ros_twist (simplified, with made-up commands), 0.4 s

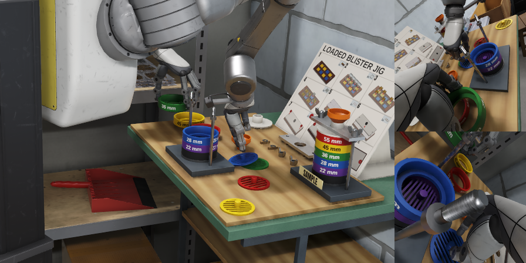R 596 -10 65, 16 -22 -96, 61 79 -8, 12, tips 15 30 134, 16 70 135, 7 47 80, -11 44 72. L 579 227 129, 0 0 -100, -33 95 0, 88, tips 10 0 134, 25 -104 137, 6 -104 135, -11 -102 131. Base. Camera -668 -1013 685, 69 63 -34, 69 -72 6

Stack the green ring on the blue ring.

right_twist: {linear: {x: 0.009, y: -0.012, z: -0.050}, angular: {x: 0.00, y: 0.00, z: 0.00}}
right_gripper: {position: 0.012}
right_thumb: {thumb_x: 0.000, thumb_y: 0.000, thumb_z: 0.000}
right_index: {index_x: 0.000, index_y: 0.000, index_z: 0.000}
right_middle: {middle_x: 0.000, middle_y: 0.000, middle_z: 0.000}
right_ring: {ring_x: 0.000, ring_y: 0.000, ring_z: 0.000}
left_twist: {linear: {x: 0.000, y: 0.001, z: 0.000}, angular: {x: 0.00, y: 0.00, z: 0.00}}
left_gripper: {position: 0.073}
left_thumb: {thumb_x: 0.000, thumb_y: 0.000, thumb_z: 0.000}
left_index: {index_x: -0.001, index_y: -0.002, index_z: 0.000}
left_middle: {middle_x: 0.000, middle_y: 0.000, middle_z: 0.000}
left_ring: {ring_x: 0.000, ring_y: 0.000, ring_z: 0.000}
cmd_vel: {linear: {x: 0.000, y: 0.000}, angular: {z: 0.000}}
